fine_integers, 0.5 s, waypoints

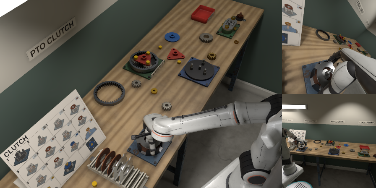R 470 227 70, 2 0 -100, 86 -50 2, 125, tips 21 -6 177, 34 141 179, 9 141 178, -14 58 85, -30 58 77. Base. Camera -159 778 1275, 53 -42 -73, -62 -78 0
46992,22715,6987,27151,15632,241,12537,2123,-600,17716,3359,14057,17850,912,14077,17790,-1412,5819,8526,-3013,5773,7669,0,0,0

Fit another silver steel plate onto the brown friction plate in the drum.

47072,22642,7240,22610,21865,269,11066,2139,589,17861,3297,13371,17998,908,13621,17789,-1407,5935,8011,-3045,5902,7276,-19,-53,0
